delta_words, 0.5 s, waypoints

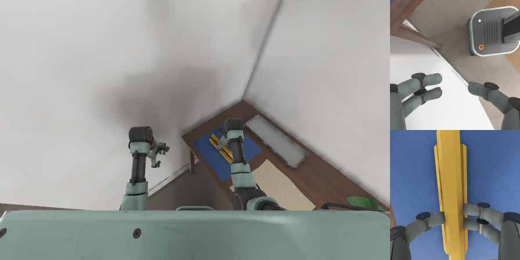R 176 720 363, -2 100 3, 81 0 59, 20, tips 0 -21 129, 12 16 131, -12 16 130. L -182 676 272, 14 99 -3, -17 0 -99, 36, tips 0 27 130, 12 -26 131, -12 -26 131. Base. Head 0 55. Camera 1558, 0 83 56, 100 0 0

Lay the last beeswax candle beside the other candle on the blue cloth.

R left 1 down 10 near 1 cw 1 close 15t500502499i500497498m500498499 L right 0 open 1t500500500i500500500m500500500 B500500500 E500500
